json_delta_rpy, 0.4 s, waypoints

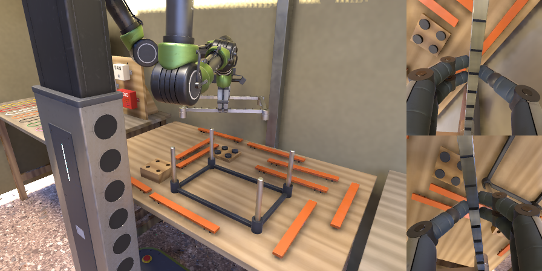R 419 -123 247, -1 0 -100, -85 -52 1, 8, tips 0 -13 144, 12 11 146, -12 11 146. L 607 -7 243, -1 0 -100, 85 53 -1, 8, tips 0 12 145, 12 -13 146, -12 -13 147. Base. Camera -434 -710 557, 72 58 -38, 63 -78 -1

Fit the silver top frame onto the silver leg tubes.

{"right": {"position": {"x": -7.2, "y": 3.3, "z": 3.5}, "rotation": {"roll": -0.2, "pitch": -0.5, "yaw": 0.2}, "grip": 0.00, "thumb": {"thumb_x": 0.0, "thumb_y": 25.7, "thumb_z": -14.8}, "index": {"index_x": 0.0, "index_y": -20.5, "index_z": -10.0}, "middle": {"middle_x": 0.0, "middle_y": -21.6, "middle_z": -10.5}}, "left": {"position": {"x": -5.6, "y": 4.4, "z": 4.2}, "rotation": {"roll": 0.0, "pitch": -0.6, "yaw": 0.2}, "grip": 0.00, "thumb": {"thumb_x": 0.0, "thumb_y": -25.9, "thumb_z": -14.0}, "index": {"index_x": 0.0, "index_y": 20.8, "index_z": -10.1}, "middle": {"middle_x": 0.0, "middle_y": 21.5, "middle_z": -10.3}}, "base": {"forward": -40.5, "left": -5.5, "turn_left": -7.0}}
